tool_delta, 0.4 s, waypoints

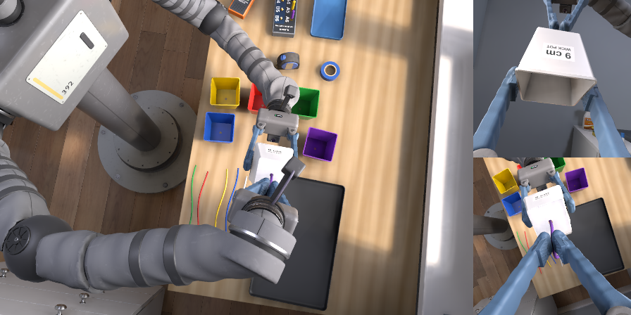R 58 717 55, 14 92 36, 93 0 -36, 1. L 73 833 114, -16 -53 -83, -98 0 19, 86. Camera 1211, 0 99 16, 100 0 0

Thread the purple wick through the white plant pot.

R500500501499500501504 L518502511500481500496
